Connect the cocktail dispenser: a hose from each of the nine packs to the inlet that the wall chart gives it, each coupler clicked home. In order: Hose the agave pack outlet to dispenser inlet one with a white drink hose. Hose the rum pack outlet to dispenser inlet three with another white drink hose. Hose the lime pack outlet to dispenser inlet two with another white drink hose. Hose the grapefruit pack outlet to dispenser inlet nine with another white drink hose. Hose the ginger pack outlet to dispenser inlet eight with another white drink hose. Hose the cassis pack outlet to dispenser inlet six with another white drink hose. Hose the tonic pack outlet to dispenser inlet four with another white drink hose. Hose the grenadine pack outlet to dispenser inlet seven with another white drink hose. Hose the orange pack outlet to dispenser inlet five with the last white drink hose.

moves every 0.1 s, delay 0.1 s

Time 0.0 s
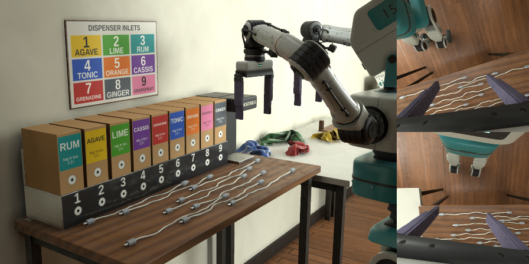C512 R601569700500600500428500431128e670516727 L542570635500600500428500431128e569521567

hold
R500497500 L500497500
R500490500e500491500 L500491500e500491500
R500482500e500482500 L500482500e500482500
R500477500e500478500 L500477500e500478500
R500476500e500478499 L500475500e501478501
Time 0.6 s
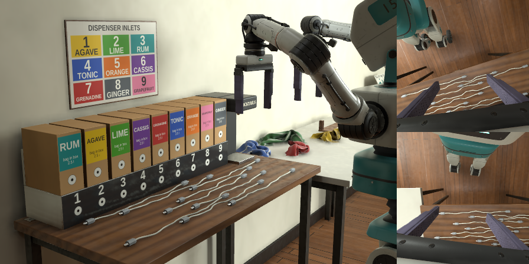C512 R601564700500600500428500431128e670512727 L542564635500600500428500431128e569517567

R500477500e500479499 L500477500e501478501
R500481500e500480500 L500481500e500480500
R500488500e500482502 L500488500e498484498
hold
hold
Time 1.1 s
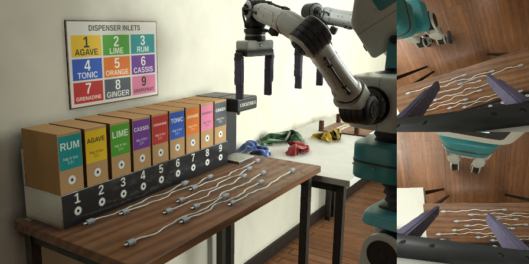C512 R601554700500600500428500431128e670501727 L542554635500600500428500431128e569506567

hold
hold
hold
R506502507501503501500
R513505516503507503500
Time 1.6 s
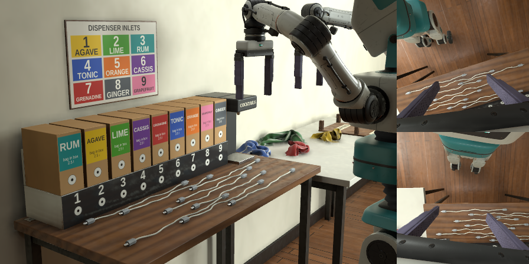C512 R601554701500600500427500431128e670501727 L542554635500600500428500431128e569506567

R521508527505511504500
R527509534506514505500
R529510536507516505500e540497513
R528511536507516504500e538498509
R528510536507515503500e535500508
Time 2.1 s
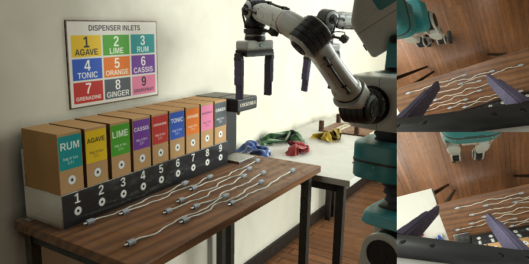C512 R614559717493599512413499451128e687500735 L542554635500600500428500431128e569506567

R529510536508515503460
R529511536509515502460
R529511536508516502460
R528510537508516502460e526504503
R528510536509515501460e523503501
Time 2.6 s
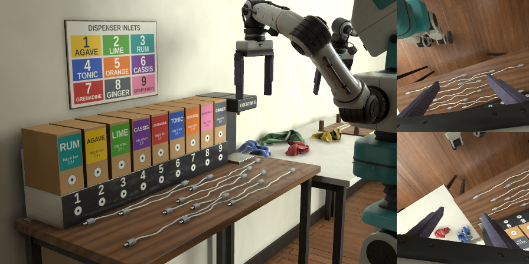C512 R630565737493596528402499479092e705502739 L542554635500600500428500431128e569506567

R527510534509515500460e518508505
R525509531508514500460e513514510
R518507523505510500460e509512509
R511504514503506499470
R506502507502503499500
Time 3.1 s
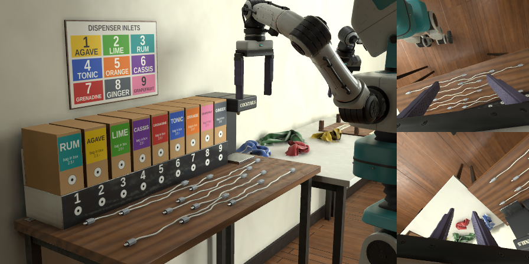C512 R643570753500591541400499502047e715507743 L542554635500600500428500431128e569506567

hold
hold
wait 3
L499500500
L494502500501500502500
L484505499503500506500e502503493
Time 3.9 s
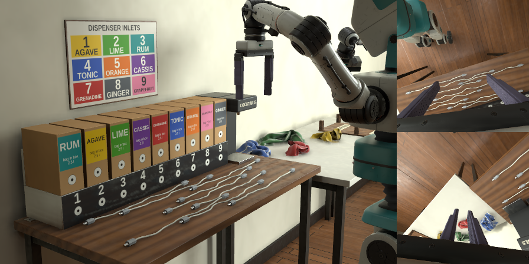C512 R644570754502591542400500504024e716507743 L542554635500600500428500431128e569506567

L472507497505501510500e505504489
L461508496506502514500e505507485
L451509495507503518500e505510482
L444508493507505522500e505513479
L440505492506507525500e506516477
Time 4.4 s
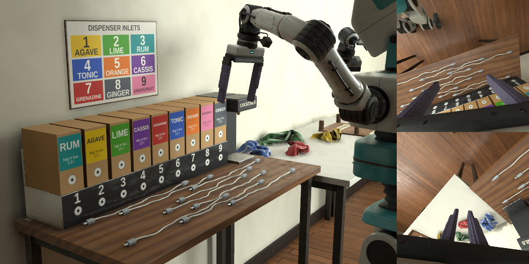C512 R644570754502591542400500504024e716507743 L525558633479597510427491432128e571509561

L439502493505511527500e506519477
L442500497504514529500e505522477
L449497503502517531500e504524478
L459494510500520531500e503526480
L471492519499523531500e501527483
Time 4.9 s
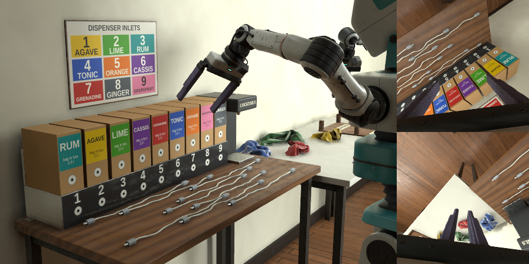C512 R644570754502591542400500504024e716507743 L493559631439574528425459448128e573520549

L484491528498525530500e500526485
L497491534498525529500e498525489
R500500500 L509491538498524527500e498523491
L518492538497523524500e497520494
L523494535498521521500e496518497
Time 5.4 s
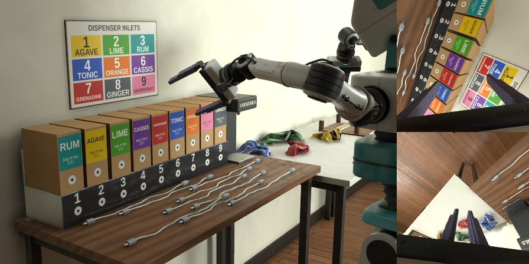C512 R644570754502591542400500504024e716507743 L487555647428538558443420481128e572534542

L524495531499518517500e497515496
L522497524499515513500e497511499
L516498516499510509500
L508499508500505505500
hold
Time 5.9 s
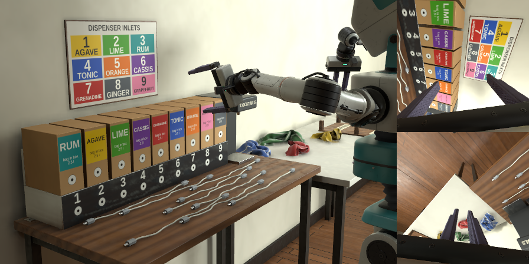C512 R644570754502591542400500504024e716507743 L499552662441520578466406498128e571541541

L500500500
hold
hold
L500499500
L501498502500501501500
L502495505501503503500
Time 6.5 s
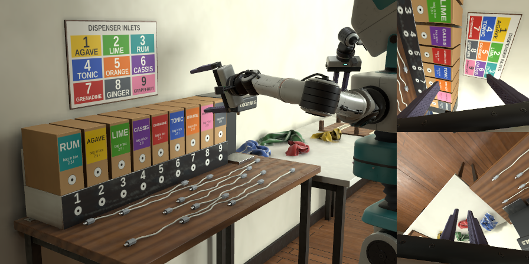C512 R644570754502591542400500504024e716507743 L500552662442518579468405498128e571541541

L505490510503505506500
L508486516504508509500
L513483521504510511500
L518478525505512514500
L525475529506515518500
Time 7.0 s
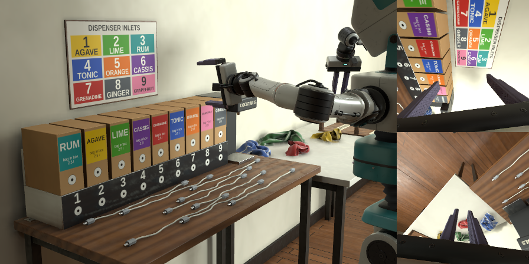C512 R644570754502591542400500504024e716507743 L504545670451505587482402496128e567545542

L533473532506518521500
L542472535506519524500
L553473536506521527500
L563475536507523530500
Re500500500 L573481534506525533500e475510531
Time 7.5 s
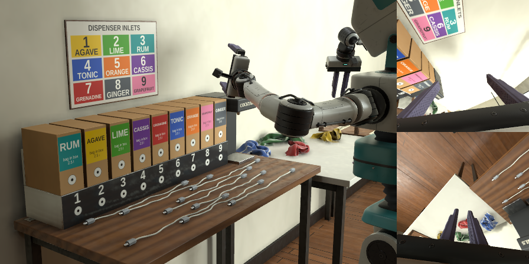C512 R644570754502591542400500504024e716507743 L528531689489480597524404483128e557556550

L582488531506526536500e474503535
L594497527505529541500e476495540
L594512520503529542500e479490541
L588526511502529543500e482484541
L580540503501529544500e486476541
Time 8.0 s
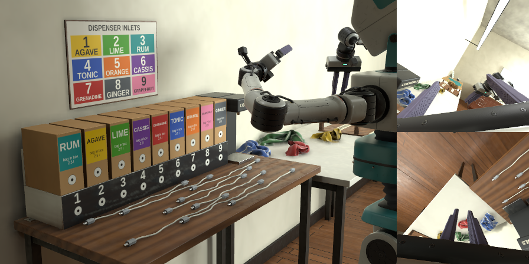C512 R644570754502591542400500504024e716507743 L575530702553488584565443451128e544556570

L567551496499529546500e491468540
L549559490497528547500e495466538
L528564485495527547500e500463535
L506564481493525546500e506458532
L486558479490522546500e511456528
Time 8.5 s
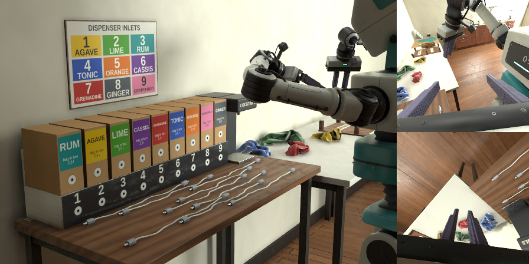C512 R644570754502591542400500504024e716507743 L602561697573551546554498416128e540540592

L470547478489519544500e515457525
L457535478488516542500e518459521
L449522479487513539500e521461518
L447509480487510536500e522465515
L448498481488508532500e522469511
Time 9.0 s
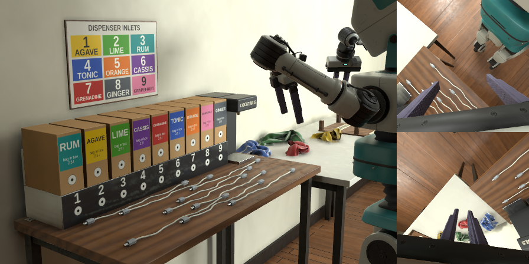C512 R644570754502591542400500504024e716507743 L581581686521597512520508402128e548518604

L453490482489505528500e521473508
L460486485490503523500e518478507
L469486488492502518500e515484506
L478488491494501513500e512488503
L487492494496500508500
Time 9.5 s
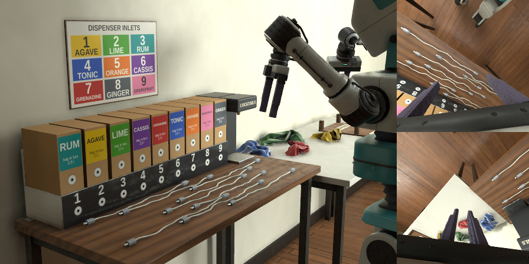C512 R644570754502591542400500504024e716507743 L558575678477597494511497401128e559505608

L494496497498500504500
hold
hold
hold
B500500502
B500500509
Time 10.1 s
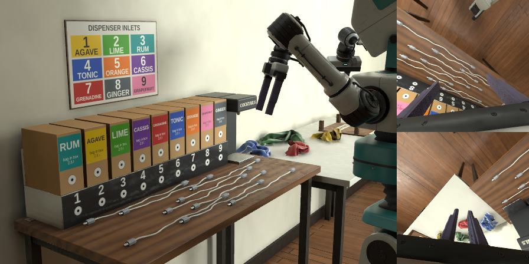C512 R644570754502591542400500504024e716507743 L556573676472596492511495401128e561503608

B500500518
B500500527
R499500499 B500500535
L500500499 B500500543
R499500500 B500500550
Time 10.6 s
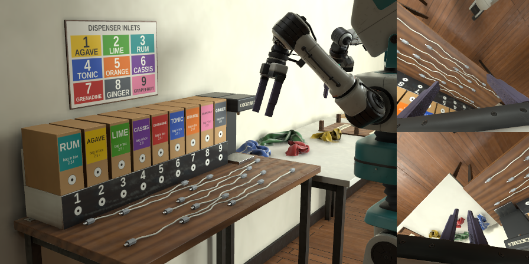C512 R632570751498591542400500494024e707507746 L553573666473596489520495402128e563503600

R499500500 B500500557
B500500563
L500500499 B500500569
L500500499500499500500 B500500573
B500500576
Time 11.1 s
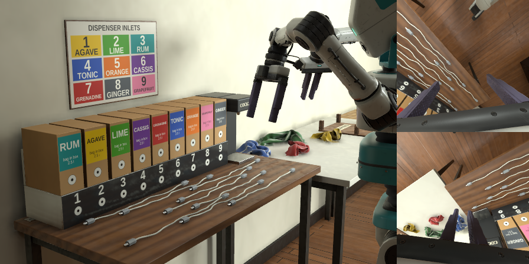C512 R606570739488591540404500471024e680507752 L549573637476596483543495410128e574503577

B500500578
R500500499 B500500580
B500500581
B500500581
B500500579
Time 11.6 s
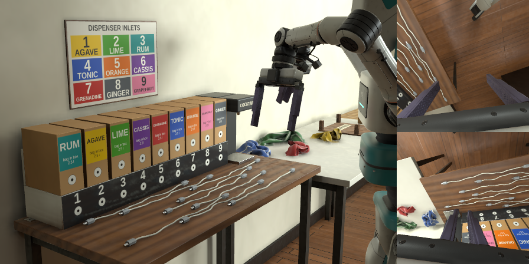C512 R577570715476591535418500443024e645507751 L553573601483596477569495428128e595503552

L500500500 B500500576
B500500573
B500500569
B500500563
R500500501 B500500557
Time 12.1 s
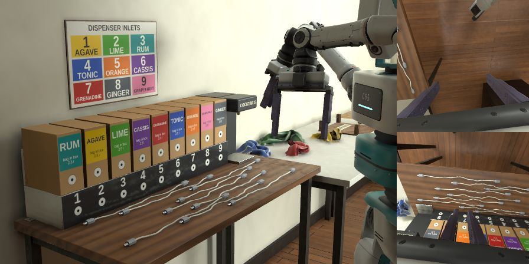C512 R558570687468591527437500423024e612507739 L567574571490596473586495450128e622503534

B500500551
B500500544
B500500536
L499500501 B500500527
R500500501 B500500518
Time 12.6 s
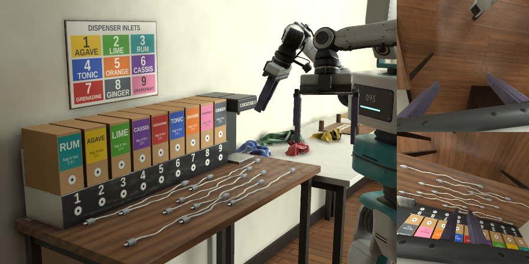C512 R551570668463591521451500413024e594507728 L579573555494596471594495465128e641503528

B500500510
R500500501 L500500501500501500500 B502500503
B509500500
L499500500 B520500499
B531500500
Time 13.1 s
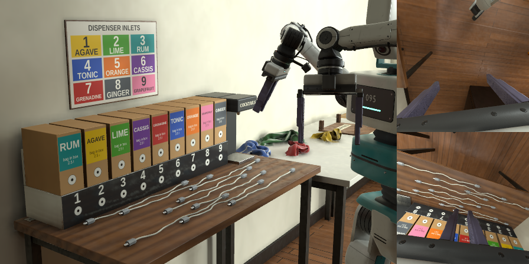C512 R548570665462591520453500412024e590507725 L579573552495596471594495466128e643503527

B540500501
B548500501
B555500500
B560500500
B564500501
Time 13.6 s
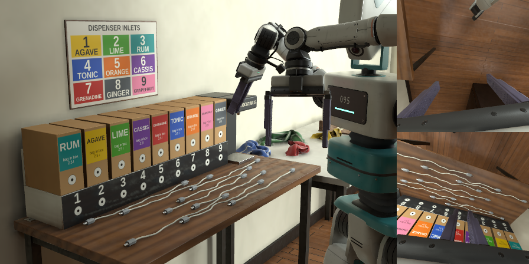C512 R524570657463591520453500412024e568507718 L555573544495596471594495467128e621503520

B566500501
B566500501
B565500500
B563500500
B559500501
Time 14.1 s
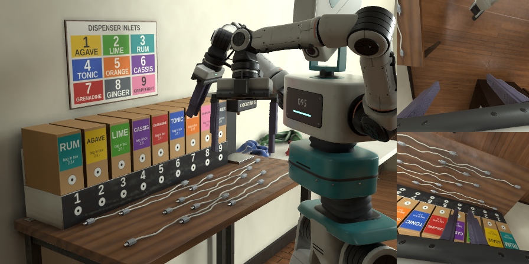C512 R489570645463591520453500412024e533507706 L520573533495596471594495467128e587503509

B552500501
B545500500
B537500500
B528500500
B517500500
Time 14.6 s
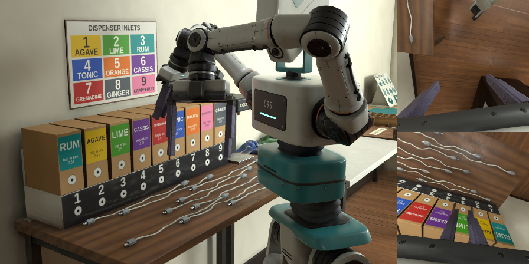C512 R464570637463591520453500412024e507507698 L496574525495596471594495467128e561503500

B507500500
B501500494
B499500482
B500500469
R499501502 B501500456
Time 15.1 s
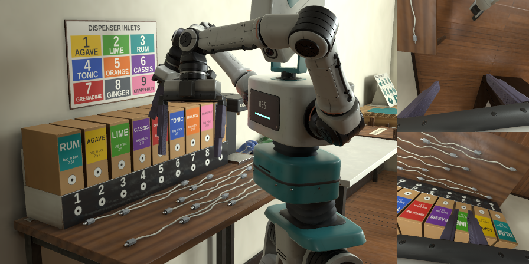C512 R463570640463591521450500413024e505507698 L491573527494596472593495464128e555503499

R500500502 L499500501 B501500445
B500500437
B500500431
L500500501 B500500428
B500500427
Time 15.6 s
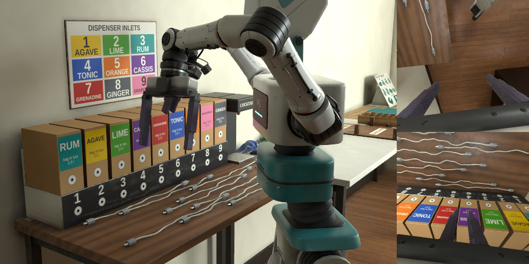C512 R474570667469591529432500427024e526508712 L475573550488596474582495443128e532503507

B500500429
B500500433
B500500441
L500500499 B500500450
B500500461
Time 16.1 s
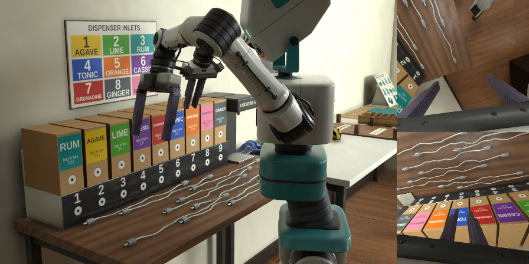C512 R492570691477591535416500446024e556508723 L464573578482596477565495425128e508503523

B500500474
R499500499 L500500499 B500500488
L500500498
hold
hold
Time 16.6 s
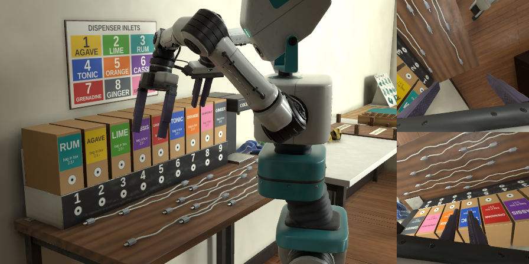C512 R498570696480591537412500452024e565507724 L462573585480596479560495420128e501503529

hold
R499509502499504501500 L492508504501500501500
R497519504499508502500 L483518508501499503500
R495530506499512503500 L474529513502499504500
R495538508498516504500 L468535516503499506500
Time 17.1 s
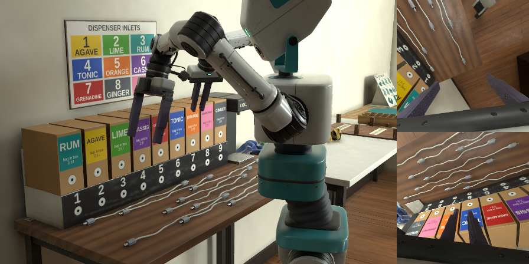C512 R497576697481591538409498459024e564508724 L457579587477595480561498421128e499504530

R495541508498518505500e486507501 L465539517503499506500e482513518
R494541508499517506500e483513503 L465539518503498506500
R494542508499517506500e480520506 L465539518503499507500e479523517
R494543508499517505500e478524506 L465540518504499507460e477529513
R494542508500517505500e478523504 L466541518504498507460
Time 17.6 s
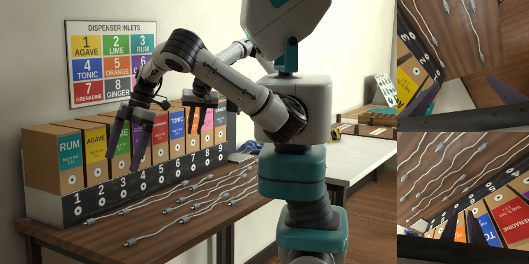C512 R494599702486590541401488492024e555515726 L439600597468593484563508423128e488513540

R494542508500517506500e478528504 L467541518504498507460
R493543508500517506500e478528502 L468541518503499507500e482534516
R493543508500517505500e478530501 L469541517503499507460e483538515
R492542506501516505500e479532500 L471542515503498506460e487534517
R493540505501515505500 L476539514503499506460e489535514
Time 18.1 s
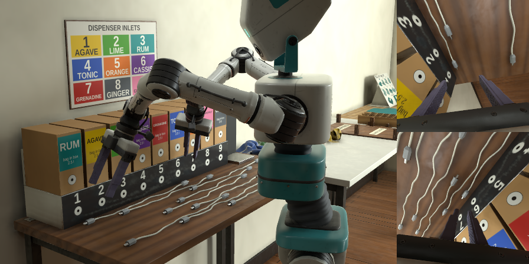C512 R490623706492589546405479524024e542530727 L421623606458590488564520426088e478531550

R494530504501510504500 L484529511502499505460e493529508
R496518502500506502500 L491519506502499503460e496518506
R499508501500503501500 L497508503502500502476
R500503501
hold
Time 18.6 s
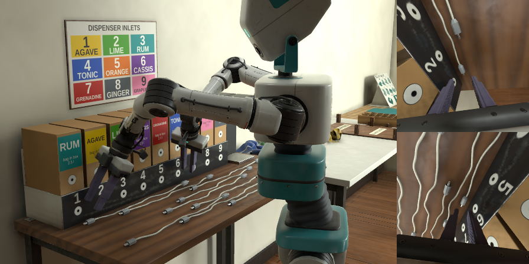C512 R488634708495587548411474537024e535540726 L415634610453588490564526427048e475543555

L499500500
hold
L500500500
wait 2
R498506500500501500505 L499506501499500500505
R496513501500502500500 L497514502
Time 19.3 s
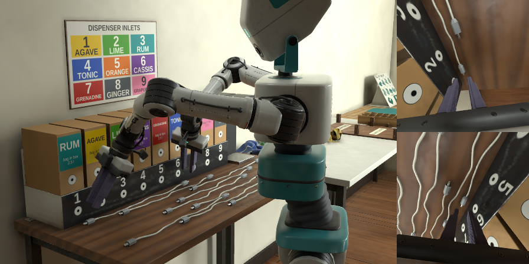C512 R488634708495588548411474537024e535540726 L415634610453588490564526427024e475543555

R495520501500503500500 L496521504
R494523502500503500500e493520499 L496523505
R495522502500502500500e496522501 L497522504
R496519502e497516500 L497519504
R497513501500501501500e498510500 L497513503
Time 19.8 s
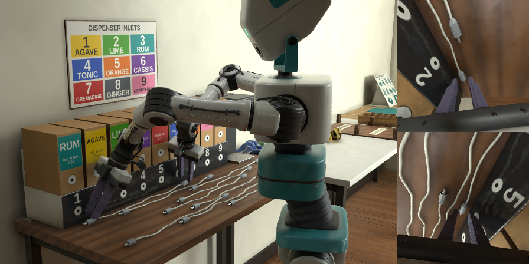C512 R486645709497588548413475541029e531548724 L413645612453588489564525427029e474550560

R498507501500500501471 L498508501500500501471
R499504500 L500504500
R500503500500500500500 L501502500
hold
R501502500 L501502499
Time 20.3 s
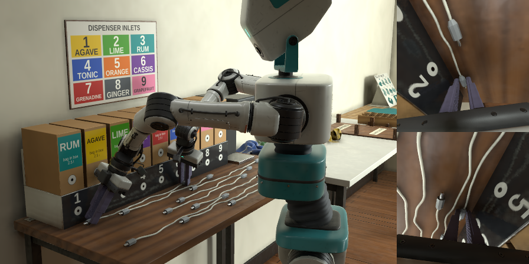C512 R485648709497587549413474541016e530551724 L413648613452587490563526427016e474553562

R507502496 L507502495e499501492
R514502491 L514502490e498503484
R521501486 L519501485500499499500
R522501485499501498500 L520501484499499498500
R515501489497504496500 L514501488497496496500
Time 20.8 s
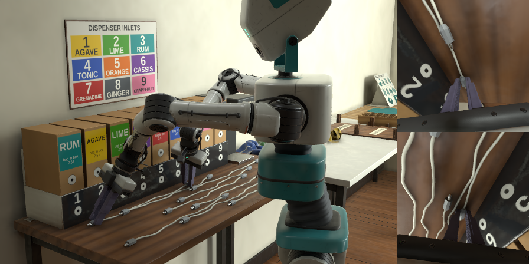C512 R489648706496587549413473541016e530551724 L417648610452587490563527427016e474552556

R508501494496507493500 L507501494494492493500
R501501500495510491500 L501501499493490493500
R499501501495510490500 L499501501493490493500
R498501502495509492500 L498501502494491493500
R498501502496508494510 L498501502495492494510
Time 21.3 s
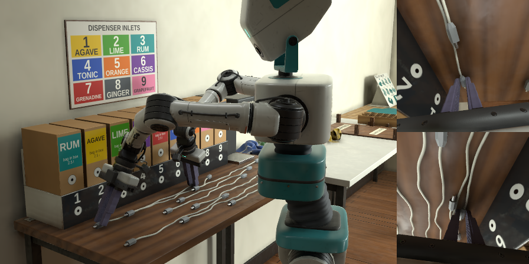C512 R493648703514590542417488555016e529552723 L421648606464590475575512435016e474554562

R498501502497505497506 L498501501497496497506
hold
hold
L499501501
hold
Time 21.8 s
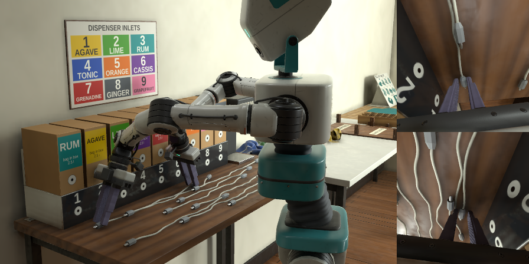C512 R493648703522591536421495561026e529553723 L421648607471590468580504440022e475557569

hold
R500502500 L499502500
R500504500 L499504500
R500505500 L500504500
hold
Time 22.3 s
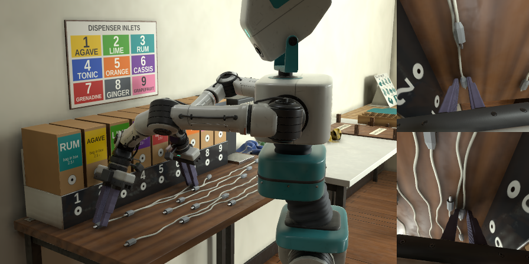C512 R493649703522591536421495561022e528553723 L421649607471590468580505440022e475558569

hold
R500504500500500500478 L500501501500500500478
hold
hold
hold
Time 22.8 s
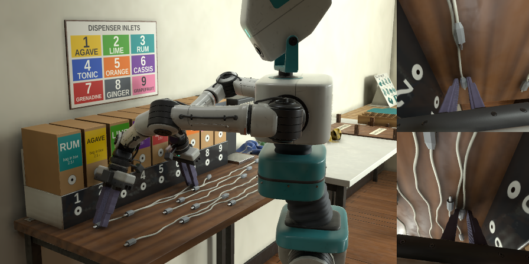C512 R493649703522591536421495561022e528554722 L421650607470590468580505440016e475558569

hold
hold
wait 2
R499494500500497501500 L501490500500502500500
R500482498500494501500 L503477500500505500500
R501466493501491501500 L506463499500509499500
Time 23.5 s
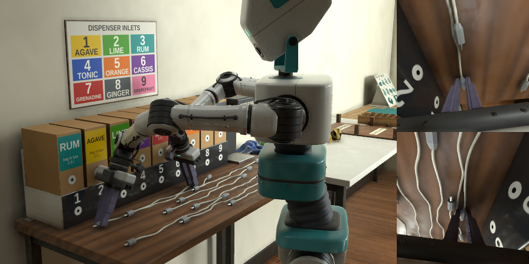C512 R493648703522591536420495560015e529553723 L421648607470590469579505439016e475557568

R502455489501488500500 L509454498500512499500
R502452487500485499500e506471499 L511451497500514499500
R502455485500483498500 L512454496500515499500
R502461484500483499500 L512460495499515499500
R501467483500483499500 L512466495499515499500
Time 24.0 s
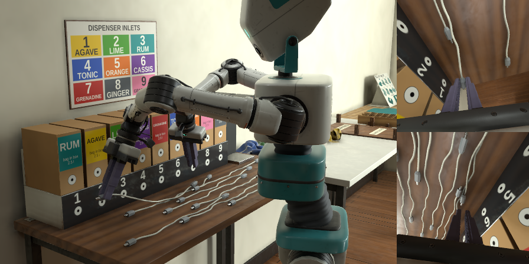C512 R493625697511591541408495538000e532540723 L426625606464590477563505422016e476540555

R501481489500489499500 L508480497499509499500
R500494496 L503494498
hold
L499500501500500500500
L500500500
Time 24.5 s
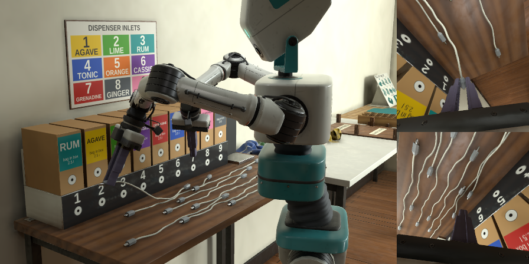C512 R494616692505591542403495522000e533535722 L429615605462591481551504414016e477534548

hold
R500500500500501500524 L500500500
R499500501500503500500
R497500502500507500500
R496501504500511499500
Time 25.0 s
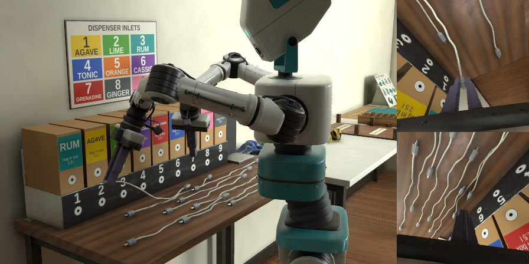C512 R493616692506591542403495524010e533535722 L429615605462591481551504414016e477534548

R495504505500513499500
R494515505500513500500
R494527505500512500500
R495535505500508500500
R496535503500504500500
